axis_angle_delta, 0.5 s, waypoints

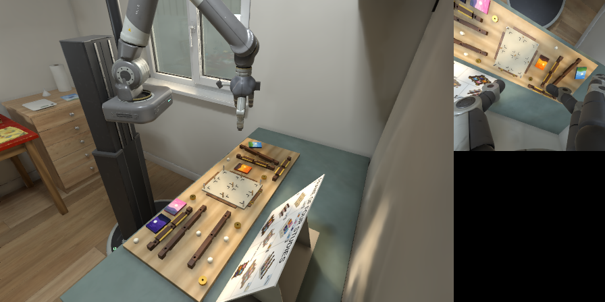R 523 -14 333, 0 0 -100, -5 100 0, 82, tips 0 -62 176, 30 120 161, 0 44 174, -30 124 157. Base. Camera 622 -885 729, -15 83 -54, 98 19 1

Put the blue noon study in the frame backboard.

position: 1.9 10.6 -1.9; rotation: 0.09 0.12 0.99 2.0; gripper: 6.0; thumb: 0.0 1.7 -0.6; index: 0.0 0.4 -0.4; middle: 0.0 -0.5 -0.7; ring: 0.0 0.0 0.0
base: 0.0 0.0 0.0
